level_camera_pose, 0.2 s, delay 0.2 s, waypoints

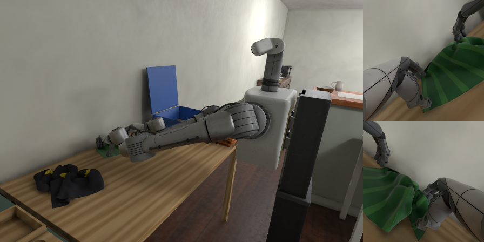R -287 613 1455, -40 90 18, -82 -44 37, 62, tips 12 13 134, 25 91 136, 6 91 135, -11 92 132. L -395 615 1281, -26 93 27, 65 38 -66, 63, tips 12 -13 134, 25 -92 135, 6 -92 135, -12 -92 132. Base. Camera 1426, 2 31 95, 100 -7 0
R428653614460590518418456537062t500500500i500500500m500500500r500500500 L401654570474593527565538434063t500500500i500500500m500500500r500500500 B500500500

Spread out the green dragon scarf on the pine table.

R434654613460590518418457537068t499493500 L404654565474593527565537433067t499504500 B500501500
